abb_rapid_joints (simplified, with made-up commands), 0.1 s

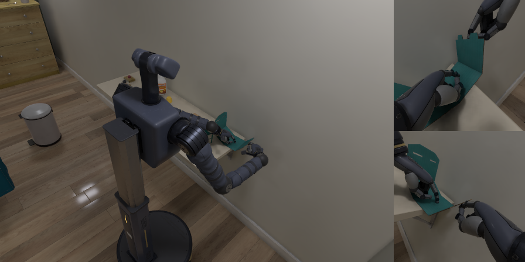R joints 18 19 0 70 73 -52 -51, 614 -241 906, 23 41 -89, 82 41 40, 0, tips 33 78 95, 28 109 122, 5 40 64, -10 37 59, -22 38 54. L joints 49 6 -79 67 14 -51 58, 594 -73 882, 10 -4 -99, -94 33 -11, 0, tips 33 -78 94, 29 -111 121, 5 -40 64, -10 -38 59, -22 -37 55. Torso joints 845. Base. Camera -491 -709 2008, 59 49 -64, 68 -73 6
T_ROB_R: MoveAbsJ [18.1,19.4,-0.1,70.1,72.8,-52.2,-51.2], v10, fine, tool0;
T_ROB_R: g_MoveTo 0.0;
T_ROB_R: Set_thumb [32.9,78.3,94.6];
T_ROB_R: Set_index [28.1,109.3,121.6];
T_ROB_R: Set_middle [5.4,39.9,64.1];
T_ROB_R: Set_ring [-9.8,37.4,58.6];
T_ROB_R: Set_little [-22.0,37.9,54.0];
T_ROB_L: MoveAbsJ [49.0,6.1,-78.7,67.4,14.2,-50.5,57.6], v10, fine, tool0;
T_ROB_L: g_MoveTo 0.0;
T_ROB_L: Set_thumb [33.1,-78.1,94.3];
T_ROB_L: Set_index [28.7,-111.5,120.8];
T_ROB_L: Set_middle [5.3,-39.8,63.7];
T_ROB_L: Set_ring [-9.7,-37.8,58.8];
T_ROB_L: Set_little [-22.1,-37.4,54.5];
Set_torso [845.2];
Set_base [0.0,0.0,0.0];

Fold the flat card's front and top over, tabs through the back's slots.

T_ROB_R: MoveAbsJ [17.3,18.2,-2.1,75.4,68.4,-51.4,-44.7], v300, fine, tool0;
T_ROB_R: Set_thumb [32.8,78.4,95.0];
T_ROB_R: Set_index [29.1,110.4,120.6];
T_ROB_R: Set_middle [5.4,39.9,64.0];
T_ROB_R: Set_ring [-9.9,37.4,58.6];
T_ROB_R: Set_little [-21.8,38.0,54.0];
T_ROB_L: MoveAbsJ [49.1,5.6,-78.9,66.2,15.6,-50.6,56.7], v50, fine, tool0;
T_ROB_L: Set_thumb [32.8,-78.1,95.0];
T_ROB_L: Set_index [29.4,-108.6,121.7];
T_ROB_L: Set_middle [5.3,-39.9,63.6];
T_ROB_L: Set_ring [-9.7,-38.0,59.0];
T_ROB_L: Set_little [-22.2,-37.8,54.8];
Set_base [0.1,0.0,0.0];
